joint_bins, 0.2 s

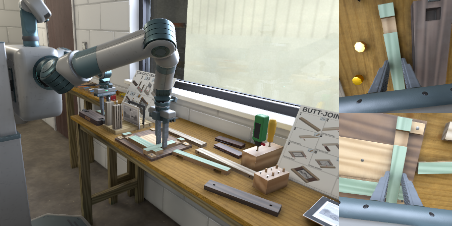R joints -45 123 17 126 -89 51 -126, 449 -401 41, 1 0 -100, 0 -100 0, 32. L joints 92 46 -105 120 -96 77 -14, 510 222 24, 0 0 -100, -100 -4 0, 32. Torso joints 663. Base. Camera -312 -1273 529, 65 71 -28, 74 -67 4

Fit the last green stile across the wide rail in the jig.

133 127 128 129 132 131 125 0 132 129 131 130 133 132 128 0 128 128 128 128
